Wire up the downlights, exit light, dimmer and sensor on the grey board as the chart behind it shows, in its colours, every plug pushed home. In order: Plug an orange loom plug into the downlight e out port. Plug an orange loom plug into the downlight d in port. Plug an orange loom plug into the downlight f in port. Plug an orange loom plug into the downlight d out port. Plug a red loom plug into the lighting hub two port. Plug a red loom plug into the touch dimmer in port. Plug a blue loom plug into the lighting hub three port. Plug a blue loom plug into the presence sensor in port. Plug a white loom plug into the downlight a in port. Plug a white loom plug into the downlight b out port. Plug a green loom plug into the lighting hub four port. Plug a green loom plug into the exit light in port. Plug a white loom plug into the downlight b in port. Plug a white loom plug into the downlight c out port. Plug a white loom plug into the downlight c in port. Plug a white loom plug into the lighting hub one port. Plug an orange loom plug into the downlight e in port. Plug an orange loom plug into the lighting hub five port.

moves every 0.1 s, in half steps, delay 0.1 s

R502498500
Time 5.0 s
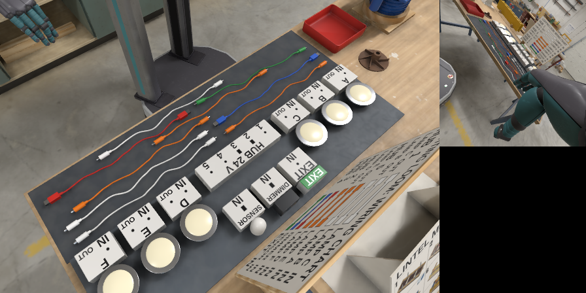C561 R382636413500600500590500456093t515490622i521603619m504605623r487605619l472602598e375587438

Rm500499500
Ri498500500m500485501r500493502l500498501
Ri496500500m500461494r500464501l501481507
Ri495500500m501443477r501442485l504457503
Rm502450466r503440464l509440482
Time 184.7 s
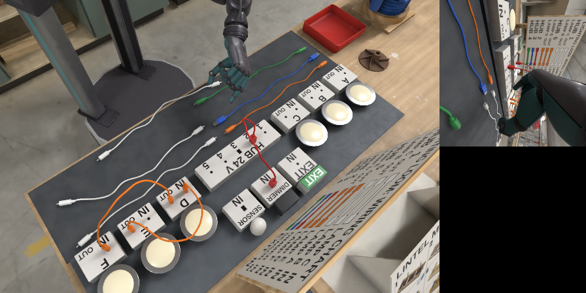C561 R501664386439561450563500423043t515505621i515590621m506536586r491531578l482532570e493623444

R497530493
R495538492
R495538492
R495540492501498498500
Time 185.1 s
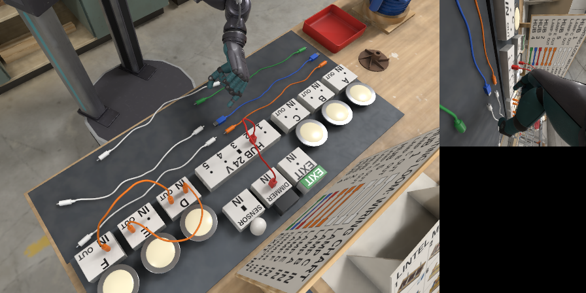C561 R501669385439561450563500423043t515505621i515590621m506536586r491531578l482532570e492627443

R495540492
R493540493
R495540492
R495540492
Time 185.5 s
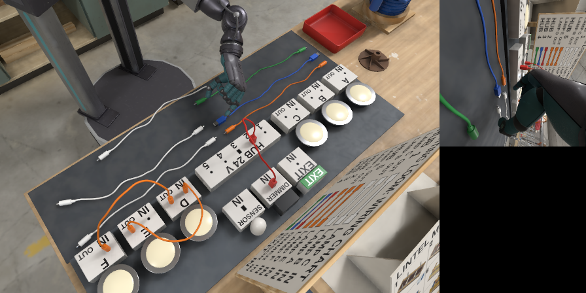C561 R499677384440562450564500423043t515505621i515590621m506536586r491531578l482532570e491634442

R495538497
R490532508
R486520517
R484504521
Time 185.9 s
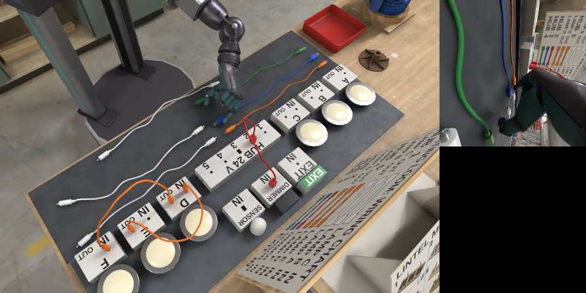C561 R498685384440562450564500423043t515505621i515590621m506536586r491531578l482532570e490641441

R484492518500500500500
R492480509
R500474500
R503482495
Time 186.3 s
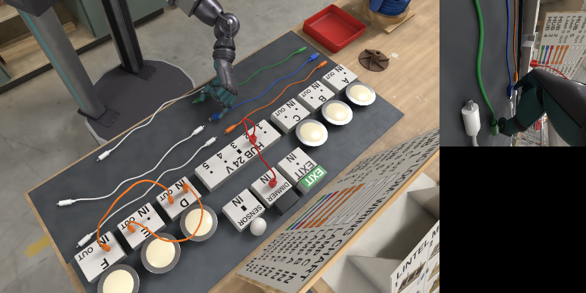C561 R495684388440562449564500423043t515505621i515590621m506536586r491531578l482532570e487639445

hold
hold
hold
hold
R510484492500502500500t500500498i500498497
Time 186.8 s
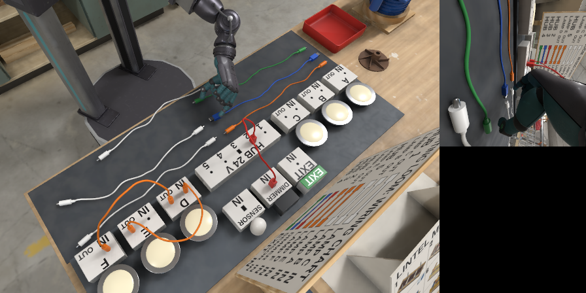C561 R495682387440562450564500423043t515505621i515590621m506536586r491531578l482532570e487637445

R519468486500504500500t500505492i500495492
R526456481500508500500t500508488i500492488
R527452479499508502500t501511488i501491487
R523460482499506502500t501510491i502490491
